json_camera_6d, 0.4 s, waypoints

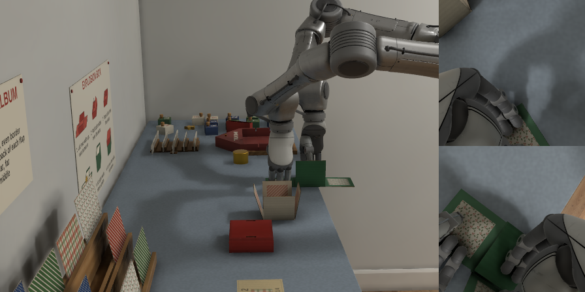R 254 76 1836, -1 87 -49, 4 49 87, 18, tips 16 32 134, 25 68 135, 6 65 134, -11 70 132. L 157 82 1845, 4 58 81, 0 -81 58, 21, tips 16 -32 135, 25 -70 136, 7 -68 136, -11 -70 131. Base. Camera 591, -3 -97 -26
{"right": {"position": [0.254, 0.076, 1.836], "rotation": [-0.999, 0.015, 0.038, 0.040, 0.494, 0.868], "gripper": 0.018, "thumb": [0.016, 0.032, 0.134], "index": [0.025, 0.068, 0.135], "middle": [0.006, 0.065, 0.134], "ring": [-0.011, 0.070, 0.132]}, "left": {"position": [0.157, 0.082, 1.845], "rotation": [-0.999, 0.020, 0.031, 0.002, -0.812, 0.583], "gripper": 0.021, "thumb": [0.016, -0.032, 0.135], "index": [0.025, -0.070, 0.136], "middle": [0.007, -0.068, 0.136], "ring": [-0.011, -0.070, 0.131]}, "base": [0.000, 0.000, 0.000]}

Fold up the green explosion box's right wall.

{"right": {"position": [0.252, 0.062, 1.832], "rotation": [-0.999, 0.017, 0.039, 0.042, 0.500, 0.865], "gripper": 0.023, "thumb": [0.015, 0.032, 0.134], "index": [0.025, 0.069, 0.136], "middle": [0.006, 0.073, 0.136], "ring": [-0.011, 0.070, 0.132]}, "left": {"position": [0.157, 0.090, 1.848], "rotation": [-0.999, 0.021, 0.032, 0.002, -0.820, 0.572], "gripper": 0.030, "thumb": [0.016, -0.032, 0.135], "index": [0.025, -0.070, 0.135], "middle": [0.007, -0.087, 0.140], "ring": [-0.011, -0.070, 0.131]}, "base": [0.000, 0.000, 0.001]}
